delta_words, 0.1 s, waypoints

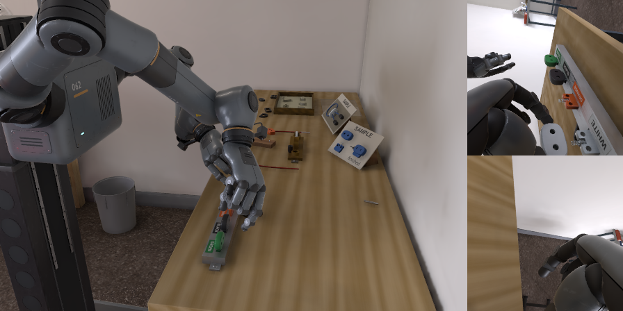R -7 439 709, -40 90 -14, 51 9 -86, 35, tips 17 11 124, 27 81 125, 6 44 75, -13 40 67. L -11 506 1002, 69 70 -17, 9 15 98, 26, tips 18 -17 124, 26 -73 125, 6 -45 63, -14 -43 56. Base. Camera 592, -1 40 91, 100 2 0

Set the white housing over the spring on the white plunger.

R left 1 cw 1 open 1t500500500i500500500m500500499r500500500 L right 1 down 2 tipaway 0 close 15t502485498i499513497m500500500r500501501
